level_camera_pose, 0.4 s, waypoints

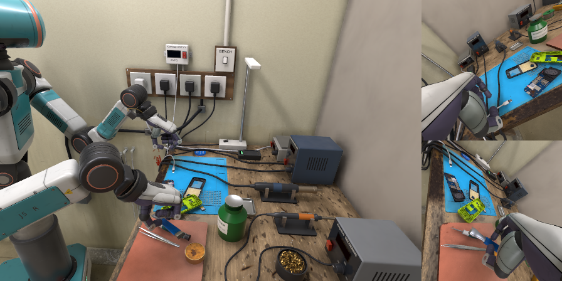R -92 414 396, 12 98 -13, 77 -1 64, 0, tips 18 34 104, 20 60 104, 7 33 72, -8 29 65, -17 31 58. L -148 401 738, 1 99 -11, -100 0 -5, 7, tips 17 -29 104, 18 -66 105, 7 -36 87, -9 -31 78, -18 -32 70. Camera 482, 2 43 90, 100 -4 0
R477603349512598487577499564000t500500500i500500500m500500500r500500500l500500500 L463600435501599489400500495007t500500500i500500500m500500500r500500500l500500500

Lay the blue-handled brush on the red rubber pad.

R473612335512599488569500572000t500502498i500496498m500500499r500500498l501500501 L463600434501599489400500495006i500499500l501500500
